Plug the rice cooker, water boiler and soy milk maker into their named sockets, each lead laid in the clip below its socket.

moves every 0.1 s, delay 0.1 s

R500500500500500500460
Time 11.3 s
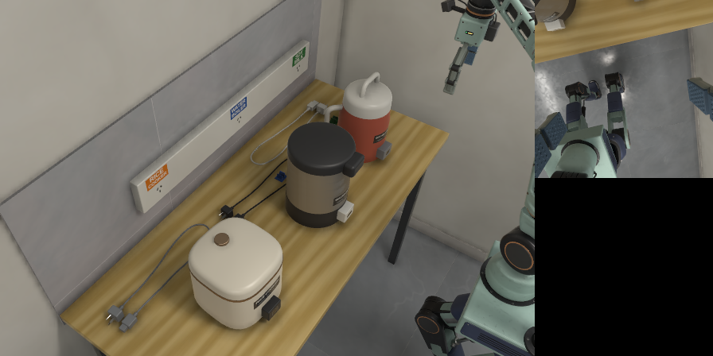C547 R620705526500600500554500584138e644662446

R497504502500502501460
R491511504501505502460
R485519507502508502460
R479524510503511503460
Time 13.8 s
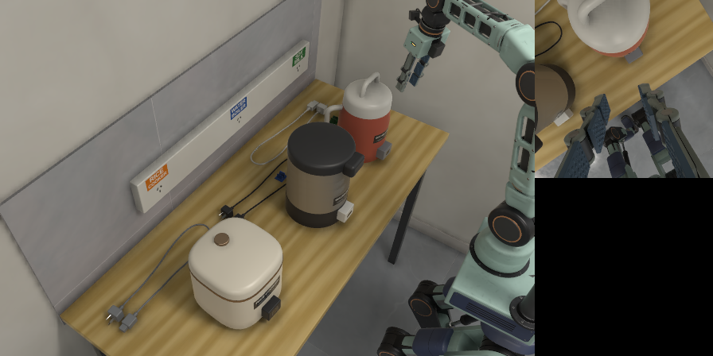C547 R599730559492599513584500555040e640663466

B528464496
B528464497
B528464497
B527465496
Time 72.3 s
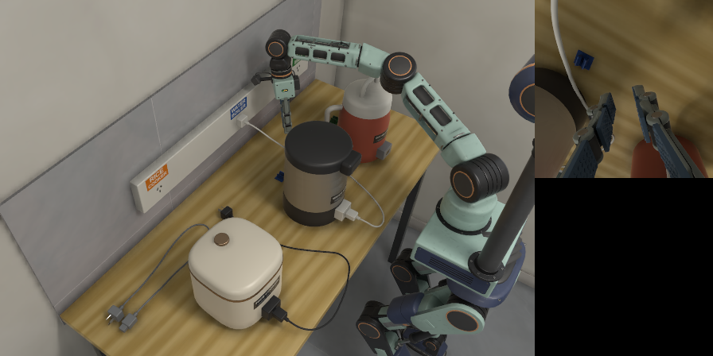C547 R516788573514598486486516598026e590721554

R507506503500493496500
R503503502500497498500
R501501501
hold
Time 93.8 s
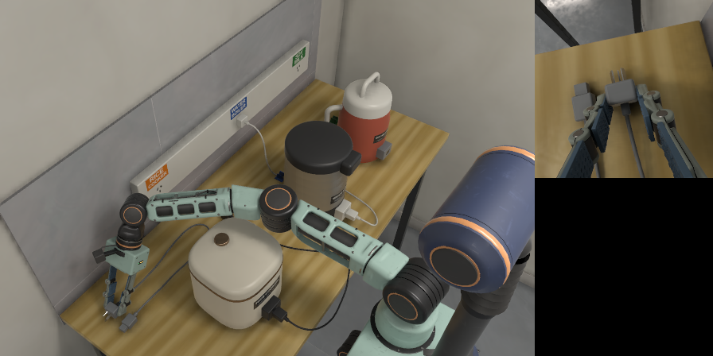C547 R401814426474587457414500552032e507747453

R506482500
R504488499
R502494500
hold
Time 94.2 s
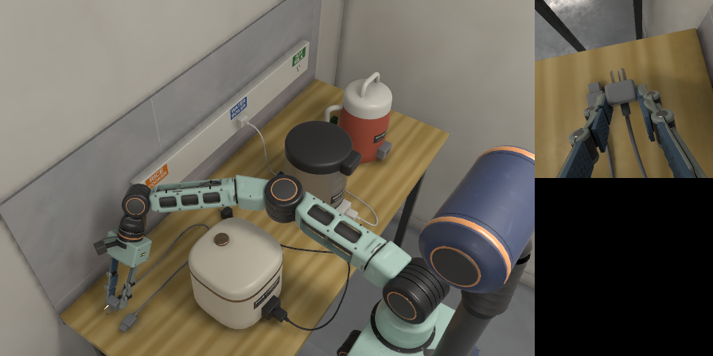C547 R403806426474587457414500552032e510742456

hold
R502489504500502501500
R504477508501503503500
R507464513501504505500e520482518
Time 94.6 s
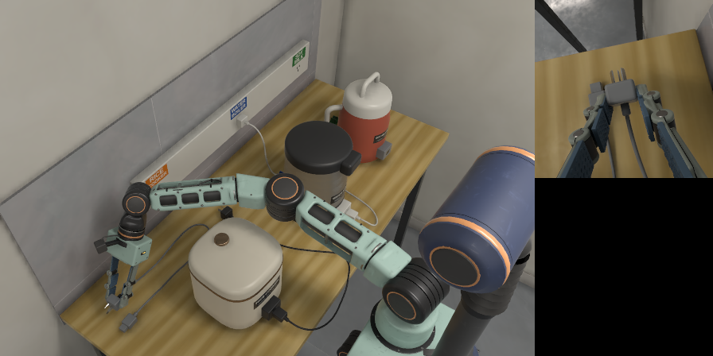C547 R404804426473586457415499553032e511741457

R508457515501506506500e527478521
R510452518501507507500e529474520
R510450518500507507500
R511451519500508507500
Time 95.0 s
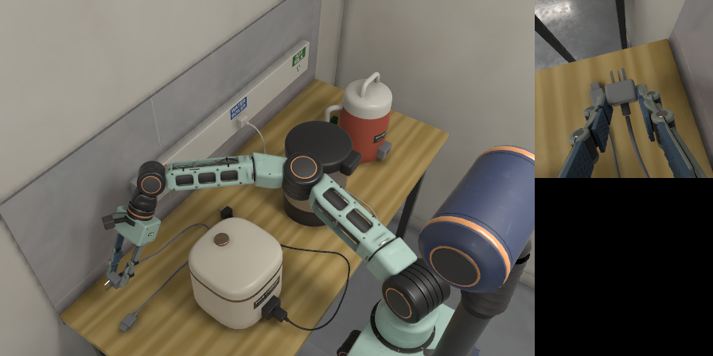C547 R407786433462584462420491560032e522731466

R511452520500509506500
R513452522500511506500e532474510
R513454523499513506500e533474508
R514456525498515506500e534473506
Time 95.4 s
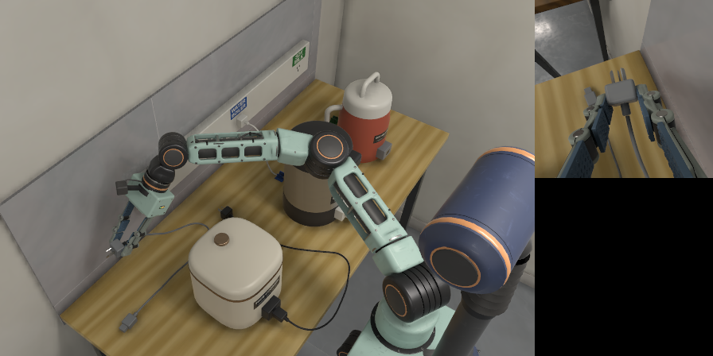C547 R412765442449580469431483570032e535719471

R515458526498517505500e533474502
R514465525497518504500
R514470524497518503500
R514475523496518503500
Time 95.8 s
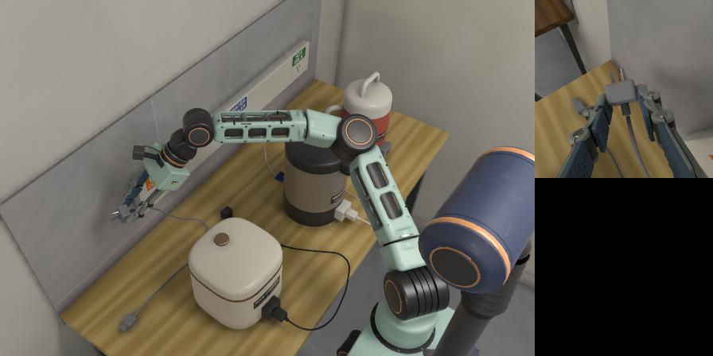C547 R418747453436575481452481586032e550707472

R513479522496517502500
R513482523496518502500
R513483522496518501500
R513484521496517502500e516481489
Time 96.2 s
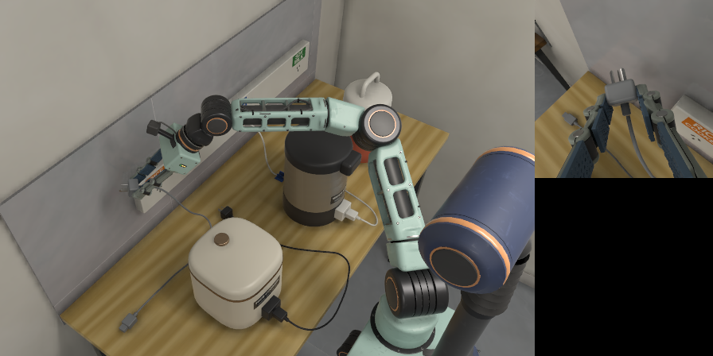C547 R424738463430572495478485596032e561696468

R513485521496518502500e515482488
R513486521496518502500e513480485
R513488519496518501500e510480482
R512489520496518502500e509480480
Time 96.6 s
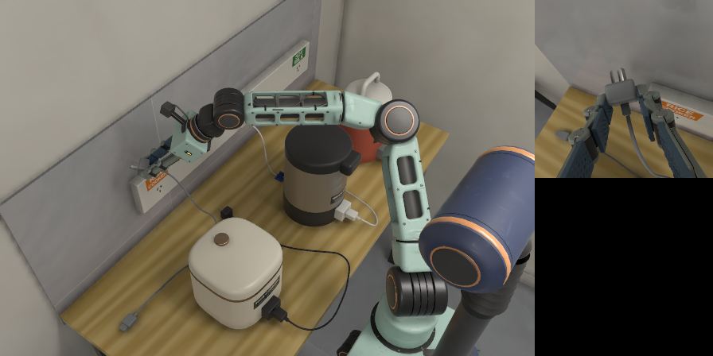C547 R430731472429570509505491600032e567688463

R512491521496518502500e507481479
R513493520497518502500e505482479
R513494519497519502500
R513495518497518502500
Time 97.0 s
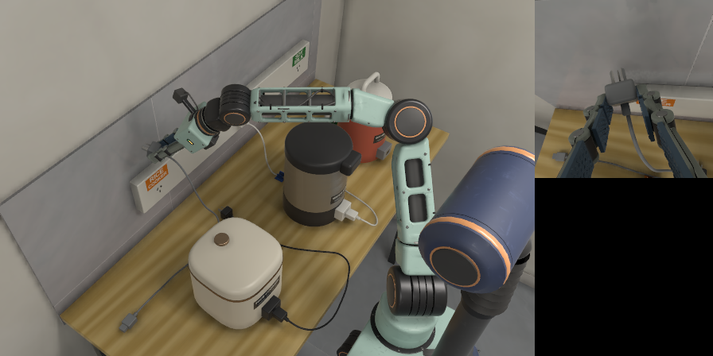C547 R435727481432569525532498595032e570680454

R512497518498518502500
R512499519498519502500
R512500517498519502500
R512501517498518502500
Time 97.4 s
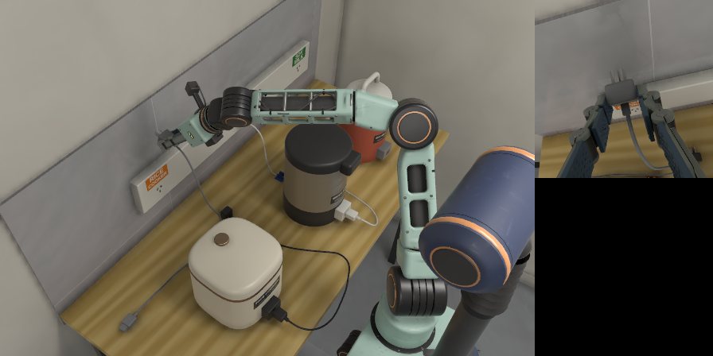C547 R440726490439568540557503582032e570673444

R512503517498518502500e492494487
R512504517499519503500e491496490
R512505516499519503500
R512505515499518502500
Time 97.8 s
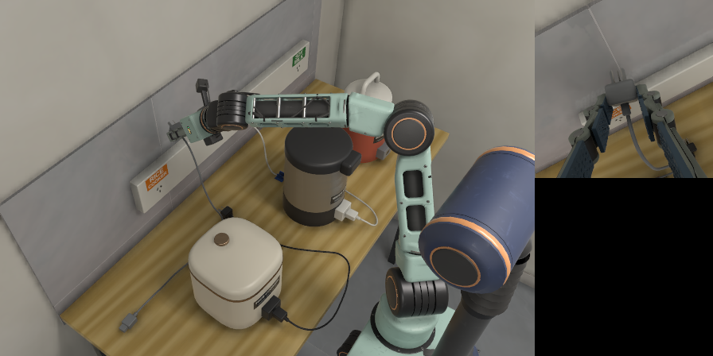C547 R446727497449567554577508563032e566670438

R512505516498518502500
R513505517498519502500
R513505517499519502500
R512505516499519503500
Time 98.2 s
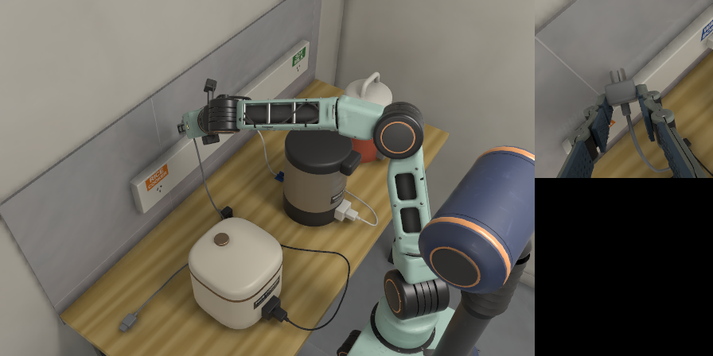C547 R451730504464567564591512539032e561671437

R512505516499518503500
R511505515498517502500
R510504513499515502500
R507503510499512501500
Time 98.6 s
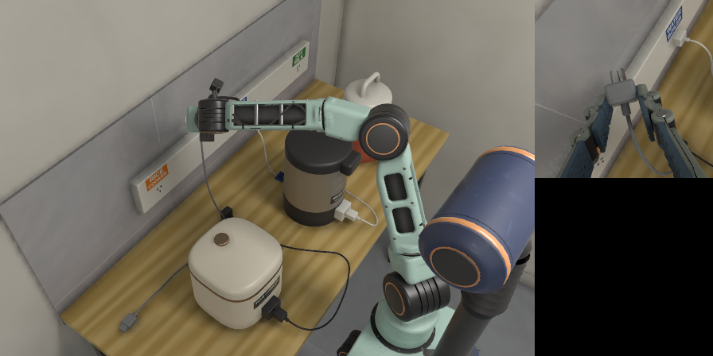C547 R456732511480568571598516513032e555673439

R506502506500508501500
R503501503
R501500500500501500500
R500500500e501502504
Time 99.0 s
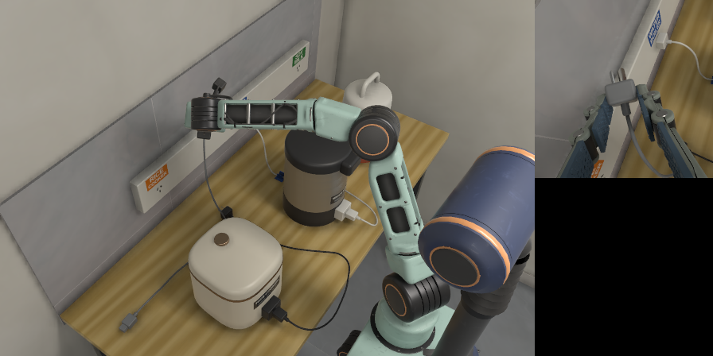C547 R458733514488568572599517500032e551675440

hold
hold
hold
hold
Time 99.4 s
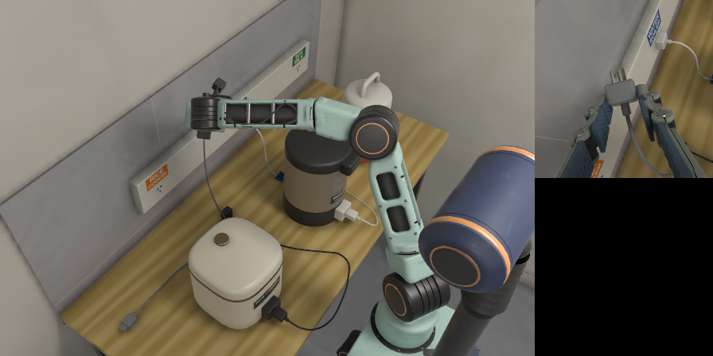C547 R458733514488568572599517500032e551676441

B500499500
B500497500
B500494500
B500490500
B500487500
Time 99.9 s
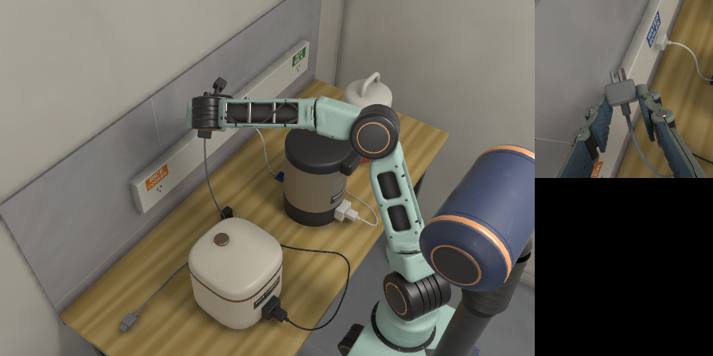C547 R459733515488568572599517500032e552676442

B500484500
B500481500
B500478500
B500476500
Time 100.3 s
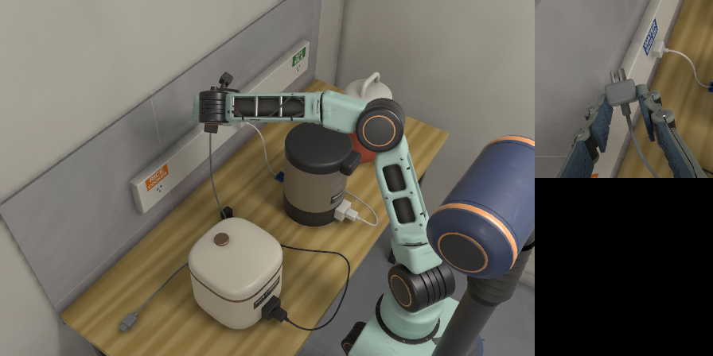C547 R463733521488568572599517500032e556676447

B500474500
B500471499
B500469499
B500467500
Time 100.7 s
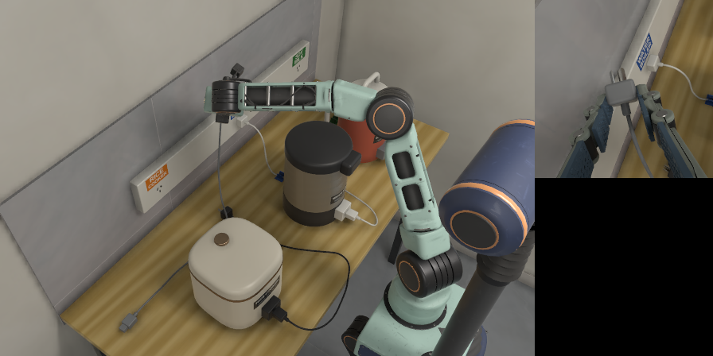C547 R470733530488568572599517500032e562676457

B500465500
B500463500
B500463500
B500462500
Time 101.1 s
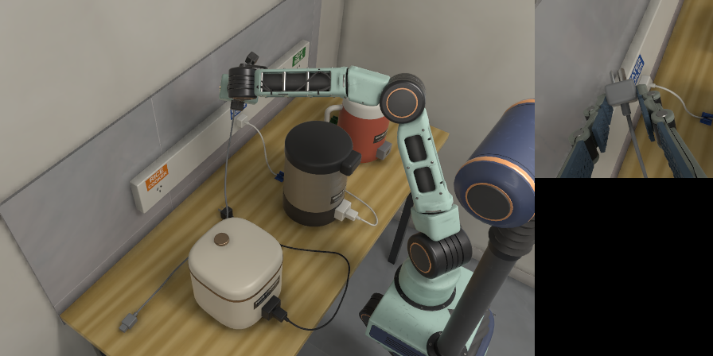C547 R478733543488568572599517500032e571676469

B500461500
B500461499
B500461499
B501461500
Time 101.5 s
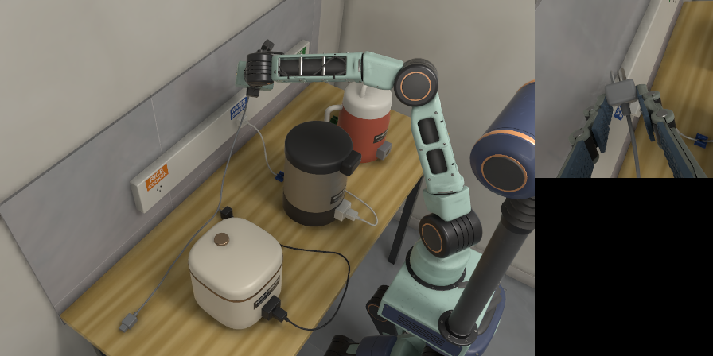C547 R488733557488568572599517500032e581676483

B501462500
B500463500
B500463500
B500464500
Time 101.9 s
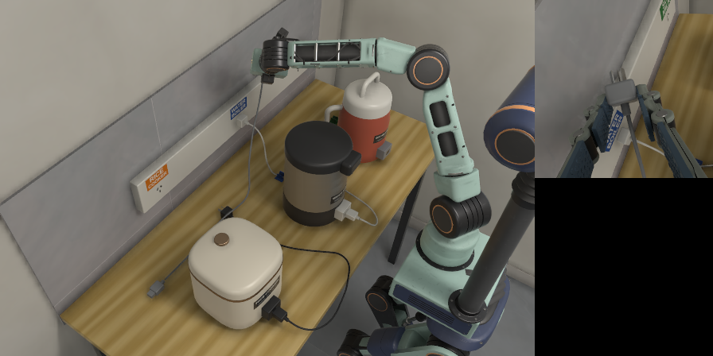C547 R497733571489568572599517500032e590676497

B500466499
B500468499
B500470500
B500473500
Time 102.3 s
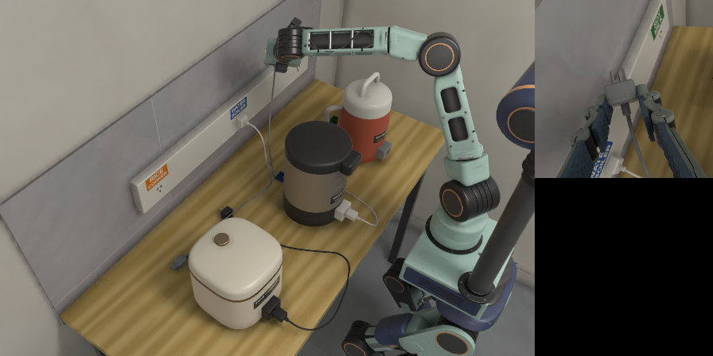C547 R506733584489568572599517499032e599676510

B500475500
B500477500
B500479500
B500482500
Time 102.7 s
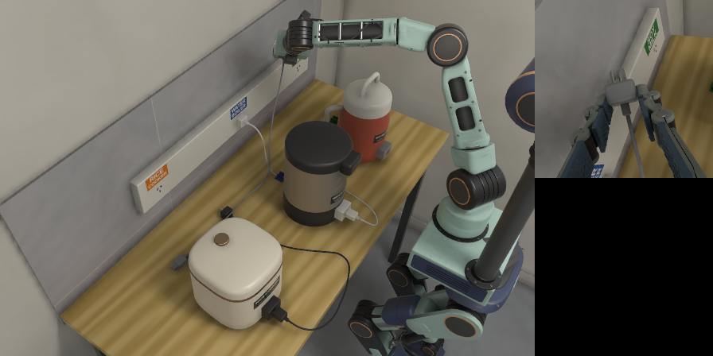C547 R513733593489568572599517500032e605676519

B500486500
B500489500
B500492500
B500495500
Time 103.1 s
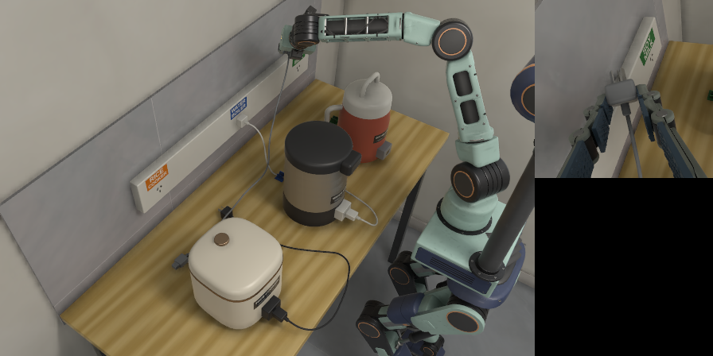C547 R516733598489568572599517500032e609676524

hold
hold
hold
hold
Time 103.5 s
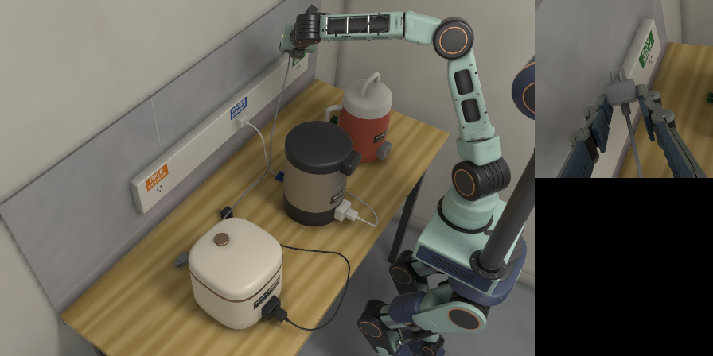C547 R517733599489568572599517500032e610676525

hold
hold
hold
hold
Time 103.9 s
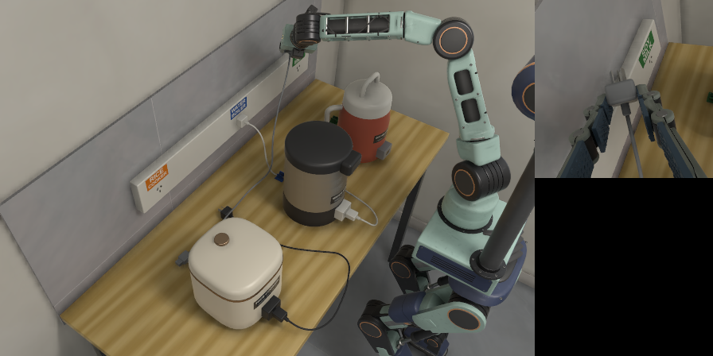C547 R517733599489568572599517500032e610676525

hold
hold
hold
hold
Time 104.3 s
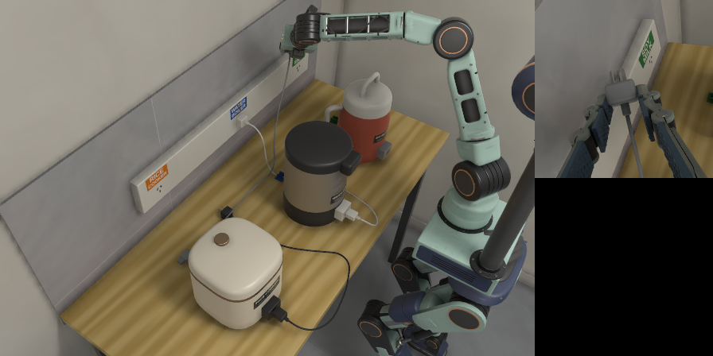C547 R517733599489568572599517500032e610676525

hold
R505508505499497499500
R510517511497495498500
R515526518495492497500
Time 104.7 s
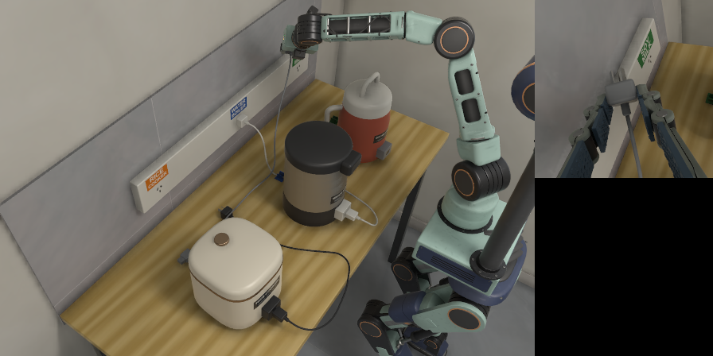C547 R519735601487569571599516502032e611675526

R518533521494489496500
R521537524494488496500
R522538525494488496500e522510523
R522538526494486495500
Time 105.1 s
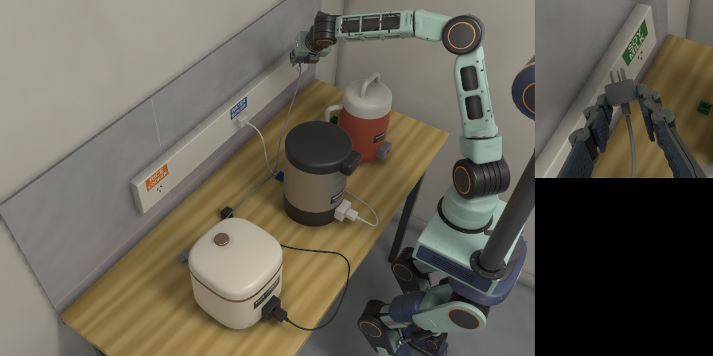C547 R527750610481576563598511516032e618677531

R522537526494484495500
R519531523495484496500
R518528522496484496500
R515524520497483496500
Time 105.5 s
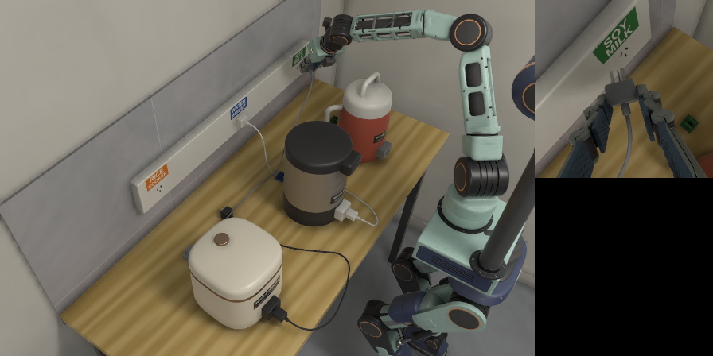C547 R535765621473582551592507538032e627683543

R513521517499482496500e522523524
R511516515500482497500
R511515515500482497500
R510514514500483497500
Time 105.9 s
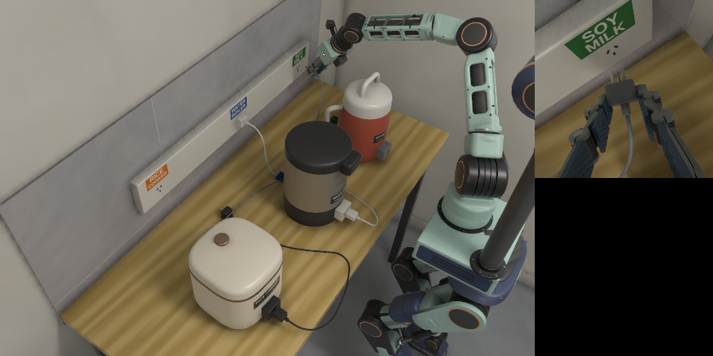C547 R541773628465584541579503561032e637693553

R510514513500484497500
R508511511500486498500
R507509509500488498500
R505507507500491498500
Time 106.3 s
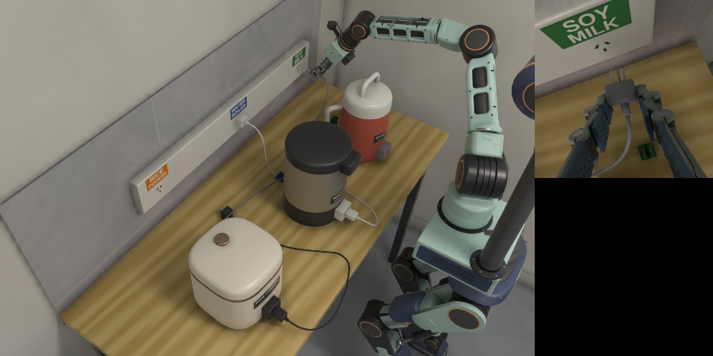C547 R545779634460586532563501577032e643703560

R504505505500494499500
R502503502500497499500
hold
hold
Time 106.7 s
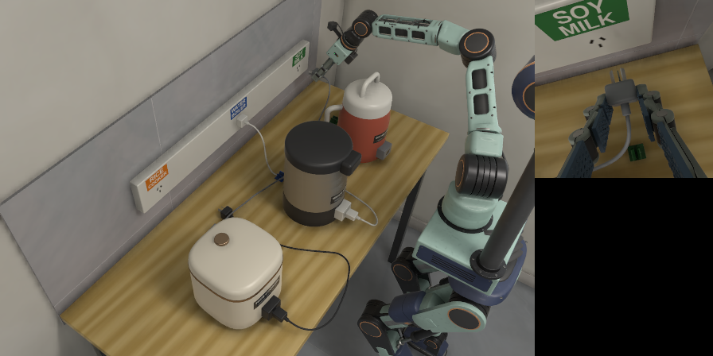C547 R546781635459587529557500582032e644708562

hold
hold
R492497502500499501500
R485495503
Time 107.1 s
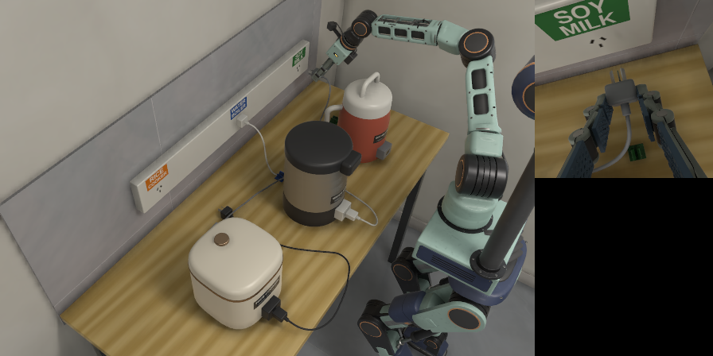C547 R546781635459587529557500582032e644708562

R482496503500498500500e486508505
R484497503e487508504
R487498504
R491500505
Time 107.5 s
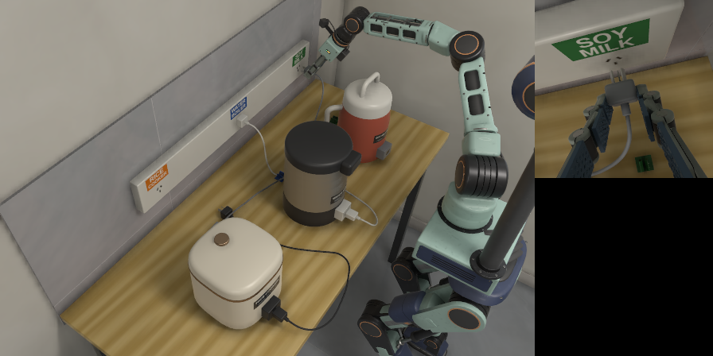C547 R538779637458586528555500583032e638711564

R493501505
R494500505
hold
R498500501
